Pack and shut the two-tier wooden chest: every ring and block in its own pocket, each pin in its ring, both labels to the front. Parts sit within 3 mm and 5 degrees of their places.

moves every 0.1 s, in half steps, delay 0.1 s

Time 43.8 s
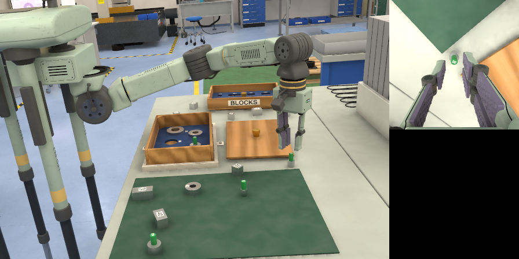C522 R554612479500600500426500567026e499569548

R500522502
R502540502
R502542502
R502530500500500500481
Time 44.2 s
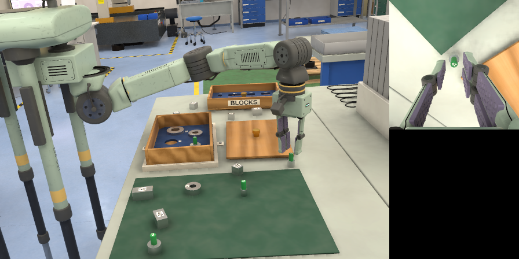C522 R554616479500600500426500567026e500571549

R500516500
R500508500
hold
hold
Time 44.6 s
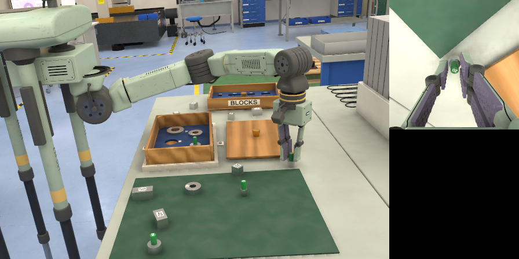C522 R554620479500600500426500567015e500573550

hold
hold
hold
R496470503
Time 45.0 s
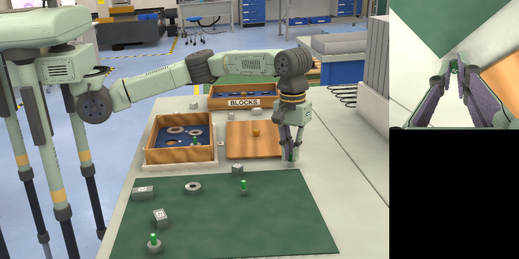C522 R554620479500600500426500567010e500573550

R489440508
R472424524
R453428542
R436448560
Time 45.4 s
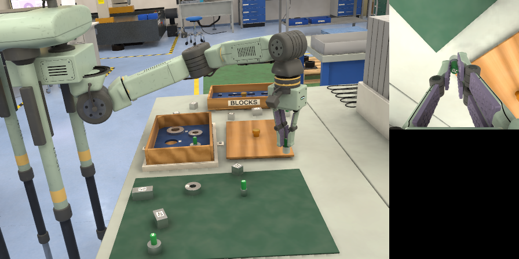C522 R550608482500600500426500567010e499568552

R424472568
R417488574
R415494576
R417496576
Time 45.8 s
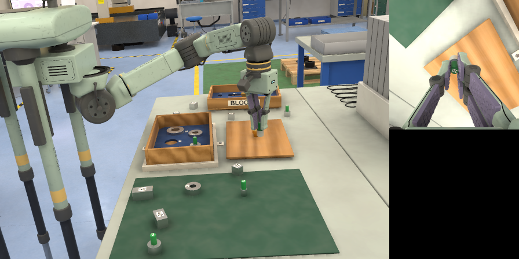C522 R534602497501600500426501567010e493564571

R417496576
R419496573
R417496574
R417494574
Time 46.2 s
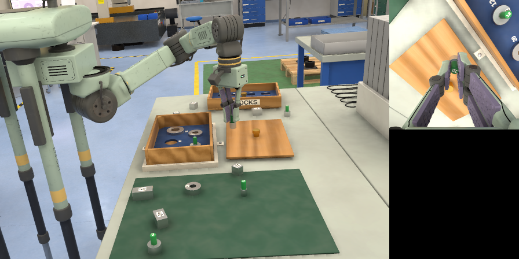C522 R517601512501600500426501567010e483563590

R419496573
R417498576e421494575
R419506573e408486571
R434532558e426506558
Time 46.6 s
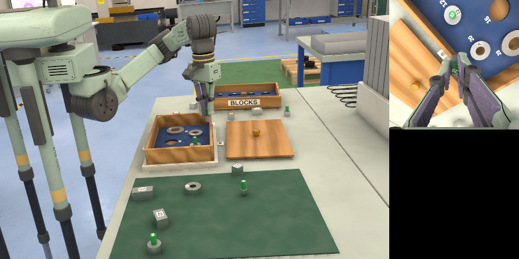C522 R500601528501600500426501567010e468564607

R451556542
R474556523
R489542508
R498520500
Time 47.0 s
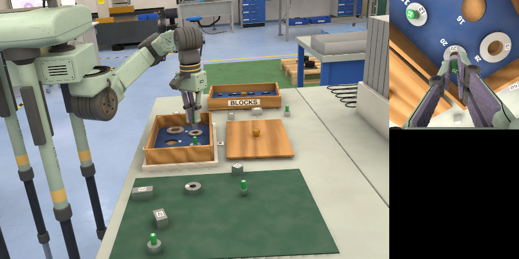C522 R491611536501600500426500567010e456568617

hold
R500500500
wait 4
R500500500
R500502500500500502500
R500506500
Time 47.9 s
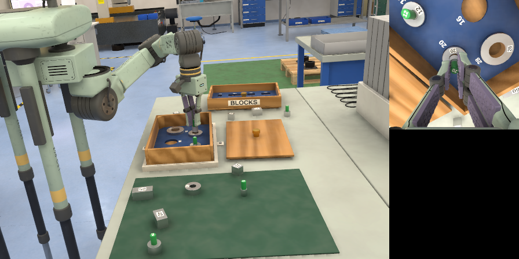C522 R491612535500600500426500567010e457569617

R500508500
R500512500
R500514500
R500516500
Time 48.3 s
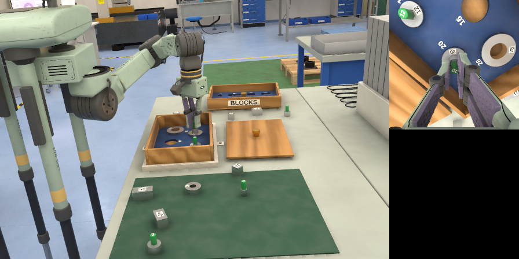C522 R491615535499600500426499567010e457570617

R500514500
R500510500
hold
hold
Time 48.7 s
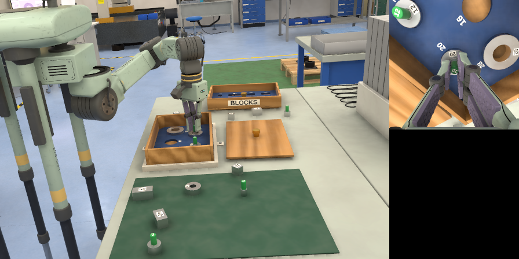C522 R491617535499600500426499567010e457571618

hold
R500500500500500500508
hold
hold
hold
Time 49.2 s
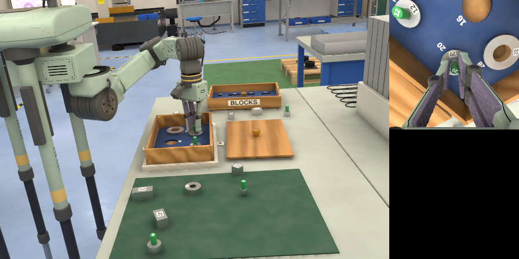C522 R491617535499600500426499567016e457571618

hold
hold
R504470501
R513442506500500500508
R536430517
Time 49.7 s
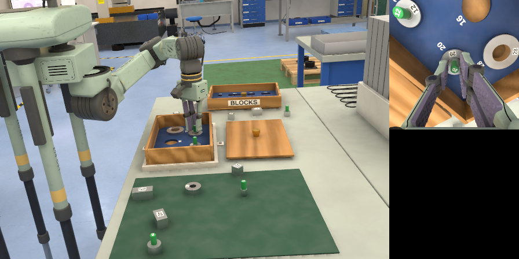C522 R491615536499600500426499567018e457570617

R561438529e502472489
R583462539e496462489
R594490543e502474489
R599506546e516498489
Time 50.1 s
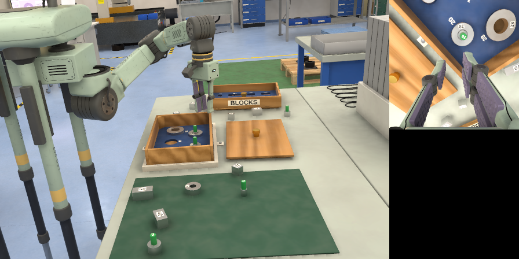C522 R503603541499600500426499567026e457564615

R598510544
R598512544
R598512544
R601512547501500496500
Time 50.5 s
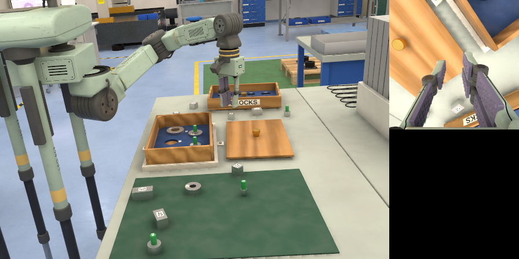C522 R524604550498600500426499567026e462565612

R601512545
R600512543
R598512544
R601512545
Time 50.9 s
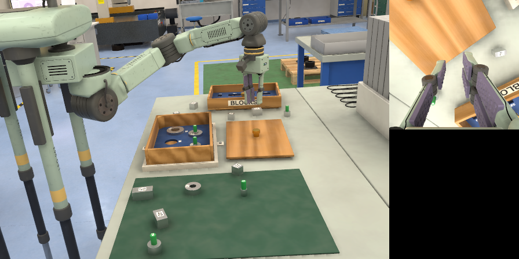C522 R545606560499600500426500567026e471568606

R598512544
R594512541
R583512537
R558518525
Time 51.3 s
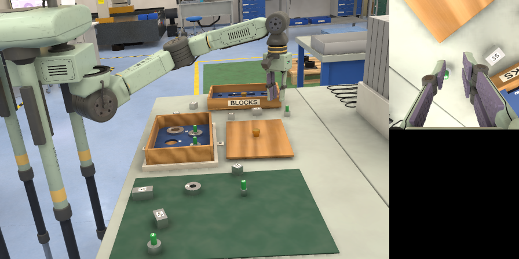C522 R566608569499600499426500567026e482569594

R531522512
R511516506
R504506501
hold
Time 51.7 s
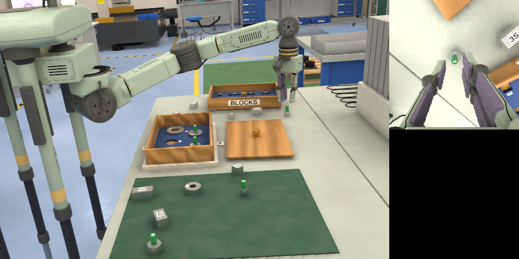C522 R574612573500600500426500567026e487571588

hold
R500520500
R498538500
R498542500
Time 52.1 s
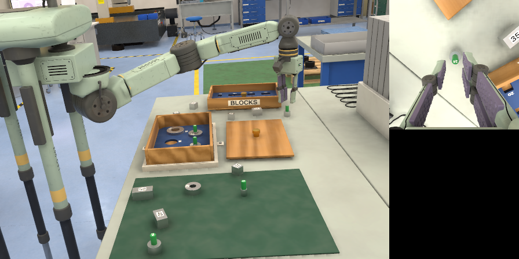C522 R574613573500600500426500567026e487572589

R500530500500500500482
R500518500
hold
hold
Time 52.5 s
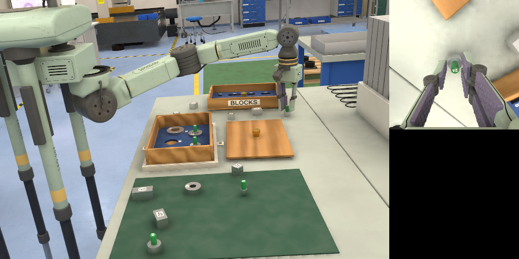C522 R574620573500600500426500567019e487575591

R500500500
hold
hold
R495470497500500500497
R488438492
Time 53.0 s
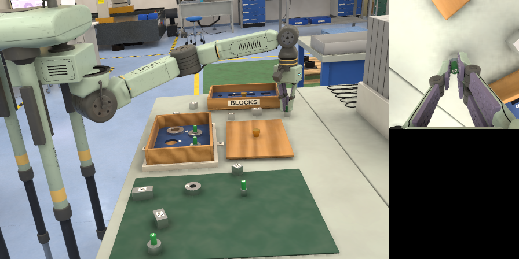C522 R574620573500600500426500567010e487575591

R467420478
R444426462
R422448448
R411472442
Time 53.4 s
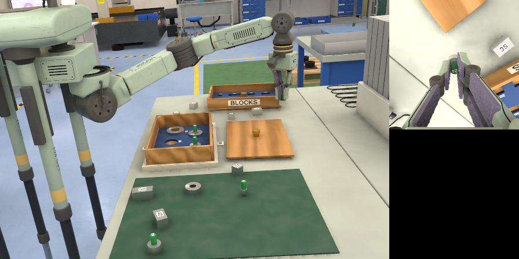C522 R567606568501600500426500567010e483568593

R406488437
R406490435
R404492436
R404492436
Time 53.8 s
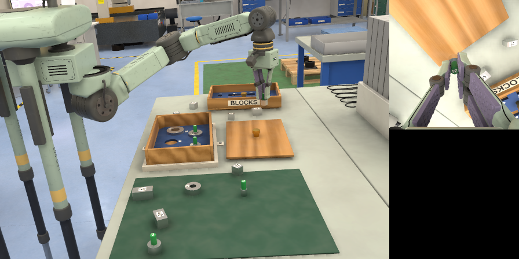C522 R548602556501600501426500567010e474565602

R404492436
R404492436
R404492436
R408492437
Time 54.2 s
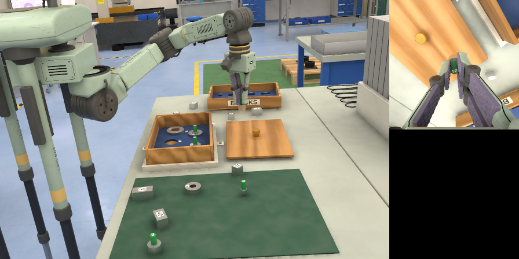C522 R527600542501600501426500567010e468562606

R406492435
R404492436
R406492435
R406492435e497468484
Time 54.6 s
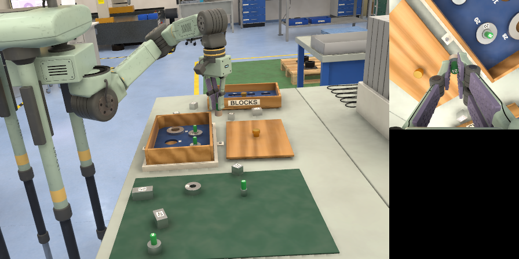C522 R507598529501600501426500567009e466558606

R404492436e502470479
R404494436e525494473
R406506435e540504466
R415522439e551518461
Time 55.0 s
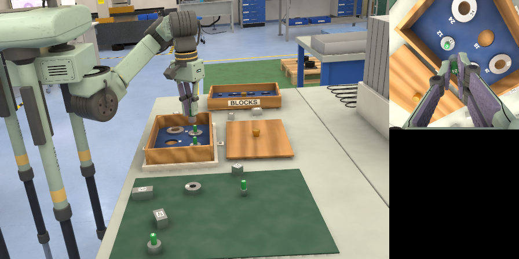C522 R487596515501600501426500567009e467553601

R432550454e545524469
R455572468
R478566484
R491544494
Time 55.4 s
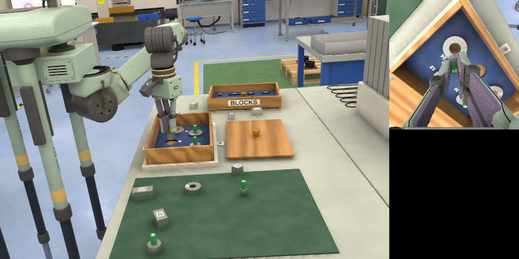C522 R473606505501600501426500567010e476556594

R498522498
R500508500
hold
hold
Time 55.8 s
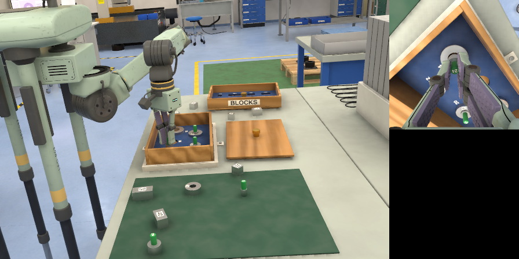C522 R472613504500600500426500567009e477558594

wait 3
R500500500498500500500
R500500500496500501500
R500504500
R500508500
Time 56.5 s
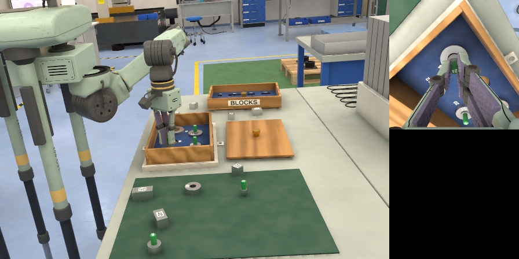C522 R472613505500600499426501567009e477559595

R500512500
R500514500
R500516500
R500514500
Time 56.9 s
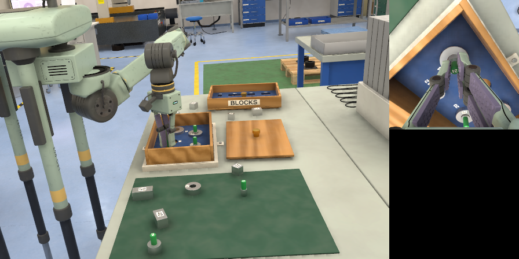C522 R472615505500600499426501567009e477560596

R498508500
hold
R500500500
hold
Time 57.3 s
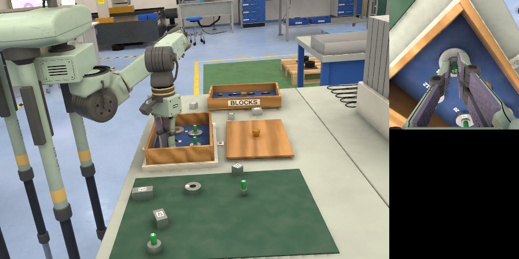C522 R472617505500600499426501567009e478561596

hold
hold
R500500500500500500508
hold
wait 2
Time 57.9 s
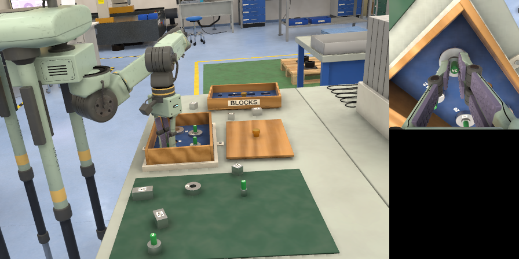C522 R472617505500600499426501567016e478561596

hold
hold
R499470496
R499442486500500500508
R498430460e531488451
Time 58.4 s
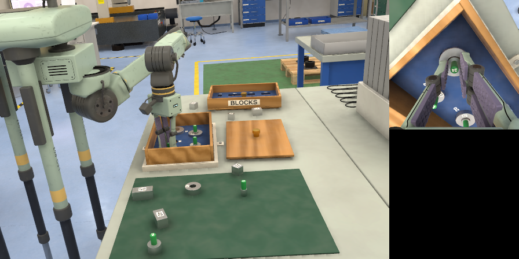C522 R472615504500600499426501567018e477560595

R497438433e546484422
R499464411e553486398
R496488397e557498385
R495502393e548500382
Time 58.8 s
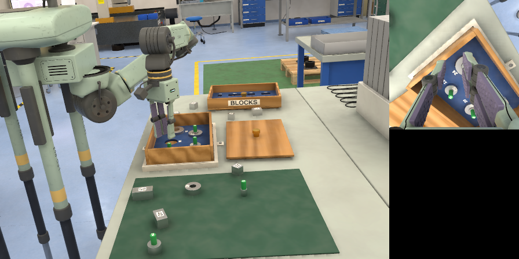C522 R471602491500600499426501567026e485556580

R497508391e543512377
R496510389500500498500e533514379
R497510391
R497508391
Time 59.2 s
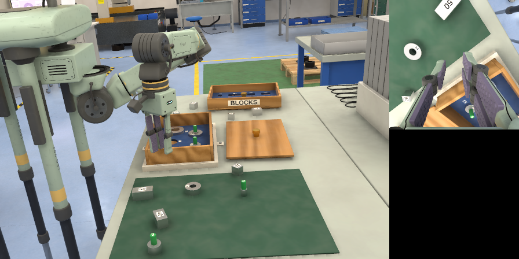C522 R470604468500600500426500567026e495558554

R495508393
R495510391
R497510391
R497510393
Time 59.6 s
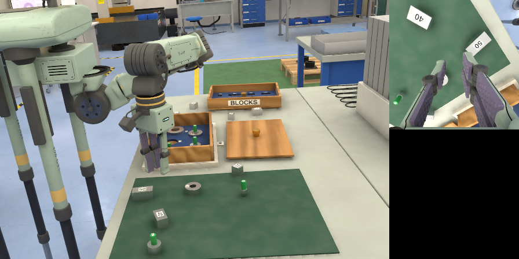C522 R469605445500600500426500567026e494556531

R497510393
R497510391
R498510388
R497510394500500498500
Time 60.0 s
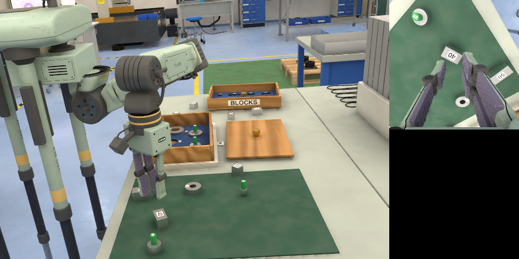C522 R469607422500600500426500567026e489558509

R498512409
R500518437
R502522469
R502514487
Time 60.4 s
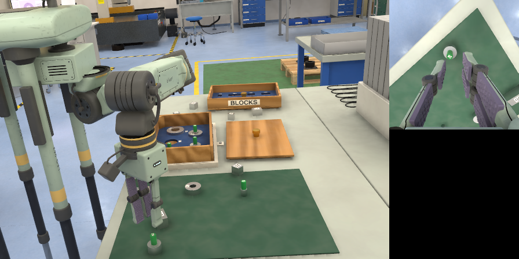C522 R468609404500600501426499567026e480562492

hold
R500502500
hold
hold
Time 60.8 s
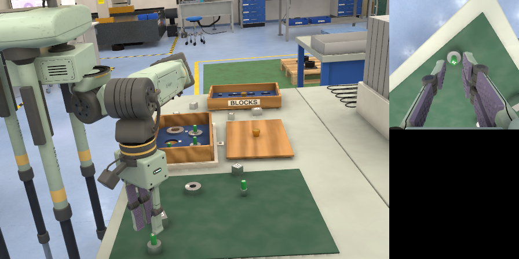C522 R468611402501600500426500567026e480563491

hold
R500520500
R500538502
R502540502
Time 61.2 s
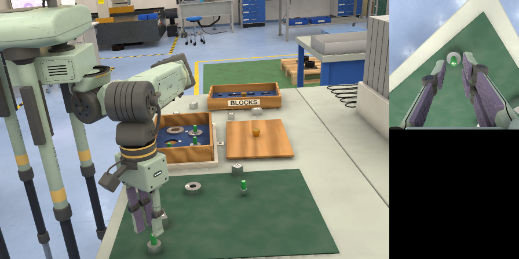C522 R468614402501600500426500567026e481564491

R502528502500500500482
R500516500
R500508500
hold
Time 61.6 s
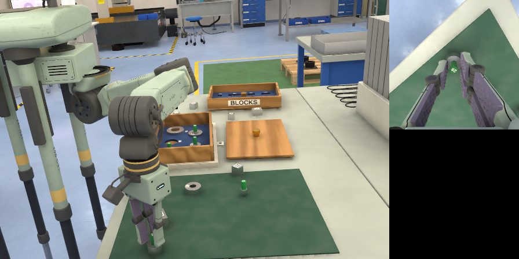C522 R468619402501600500426500567015e482566491

hold
R499470504
R499440515500500500497
R502422538
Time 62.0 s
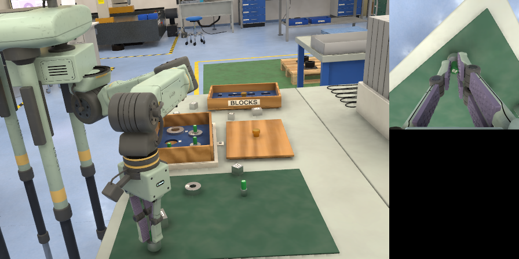C522 R468616403500600500426500567010e482566492

R503426565
R505446589
R505470605
R505488609
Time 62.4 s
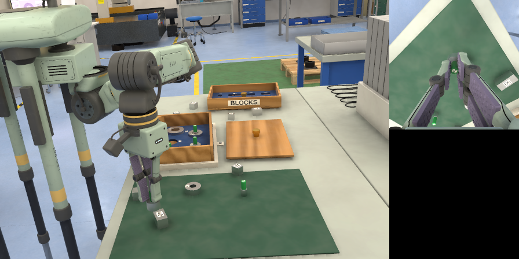C522 R469602418501600499426501567010e485557503

R504492611
R504494613
R504494611
R505494609
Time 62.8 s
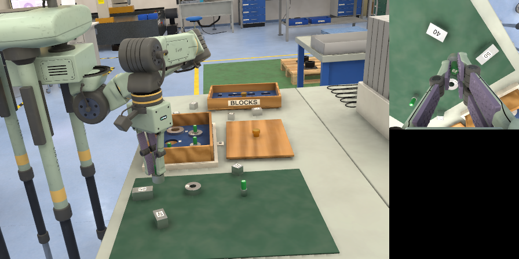C522 R470601442501600499426502567010e492554526

R506494611
R504494611
R504492611
R504492611
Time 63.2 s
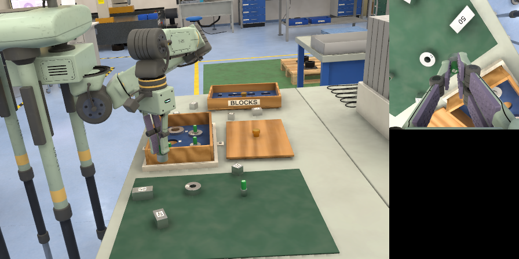C522 R471599465501600499426501567010e494555549

R504494613
R504494613
R506494611
R506494613e455520611
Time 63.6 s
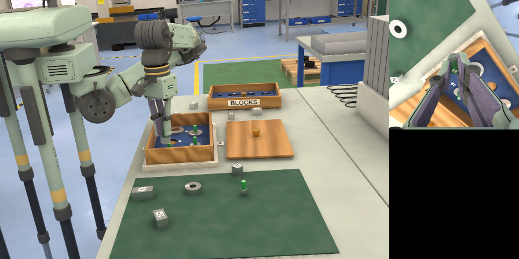C522 R472598489501600499426501567010e491559572

R504494611e439512614
R503492609e425506613
R504492611e400494612
R504494613e387496608
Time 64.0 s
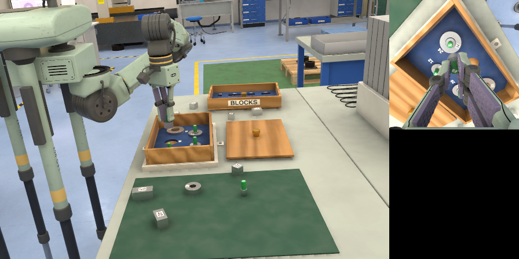C522 R473596512501600499426501567010e478563596

R504496613e377498598
R505508607e372502585
R504526603e374512572
R503554579e401526554
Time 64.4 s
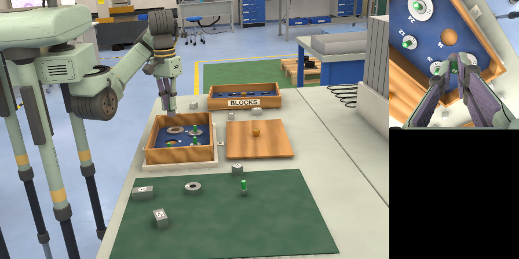C522 R473597536501600499426501567010e453563617

R503570548e429520532
R503566524e450502516
R500544508e473496507
R498520500e492498502
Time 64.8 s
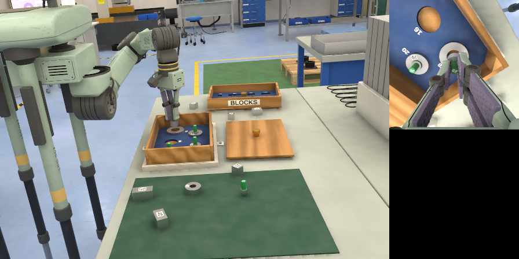C522 R474610545500600500426500567010e436567625

R500506500
hold
hold
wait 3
R500502498500500498500
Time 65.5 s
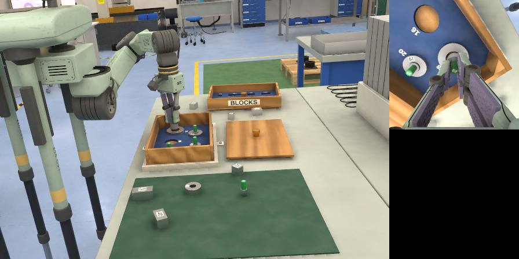C522 R474612545501600500426500567010e435566625

R501504496502500498500
hold
R502502500
R500504500
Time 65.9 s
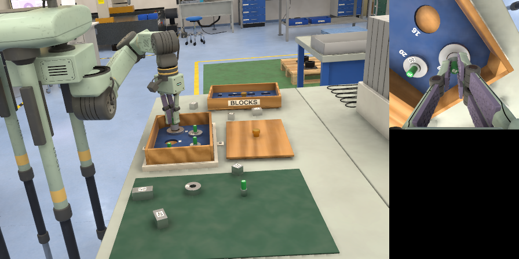C522 R474613545502600501426501567010e435566625

R500508500
R500512500
R500514500
R498516500
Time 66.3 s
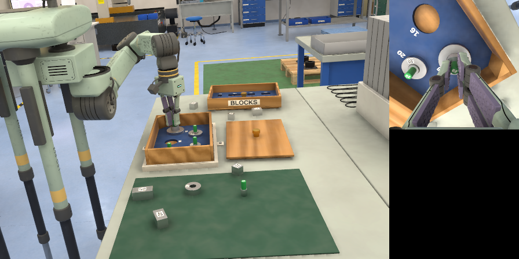C522 R474615545502600501426501567010e435567625

R498514500
R500508500
R500502500
hold
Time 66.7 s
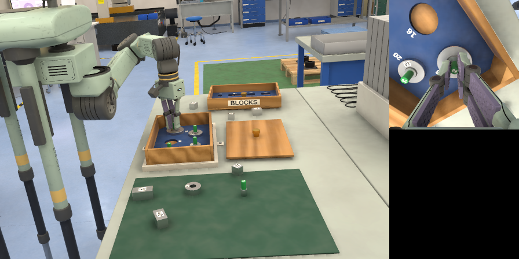C522 R474617545502600501426501567010e435568626

hold
R500500500500500500508
hold
hold
hold
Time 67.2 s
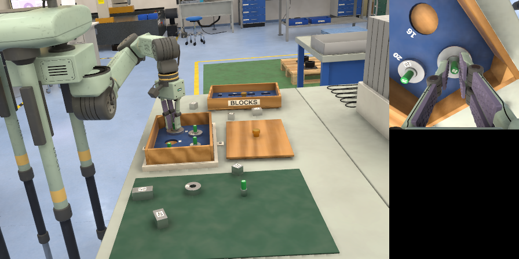C522 R474617545502600501426501567018e435568626

hold
hold
R500482500
R500462500
R500448500498500502500
